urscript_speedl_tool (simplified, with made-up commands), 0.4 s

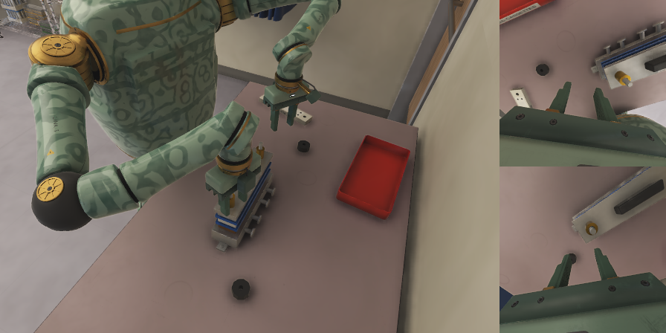R -9 556 429, 1 100 0, 68 -1 73, 43. L 117 552 711, 1 100 1, -87 1 -49, 43. Base. Camera 752, 3 72 70, 100 -5 0

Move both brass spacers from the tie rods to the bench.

right: speedl(in_tool([0.081, 0.055, -0.035, 0.01, 0.00, 0.49]), a=5)
right: rq_move(154)
left: speedl(in_tool([0.053, 0.166, -0.065, 0.00, 0.00, 0.56]), a=5)
left: rq_move(155)
set_base([0.000, 0.000, 0.000])
